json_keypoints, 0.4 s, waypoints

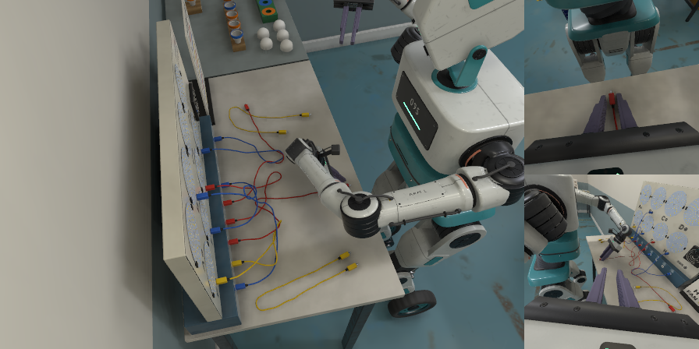R 182 -409 308, 37 79 -50, 91 -42 0, 24. L 285 -46 21, -57 2 -82, 3 100 0, 24. Base. Camera 597 626 1087, -5 -59 -81, -98 18 -8
{"right": {"points": [137.8, -503.0, 367.0, 162.2, -399.3, 307.5, 202.0, -418.0, 307.6]}, "left": {"points": [353.2, -47.6, 119.4, 285.3, -23.9, 20.9, 283.8, -67.8, 21.1]}, "base": [0.0, 0.0, 0.000]}

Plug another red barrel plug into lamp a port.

{"right": {"points": [137.7, -502.1, 367.6, 162.5, -399.0, 307.4, 202.1, -417.9, 307.4]}, "left": {"points": [352.5, -47.5, 118.7, 284.5, -23.8, 20.2, 283.1, -67.6, 20.4]}, "base": [0.0, 0.0, -0.001]}
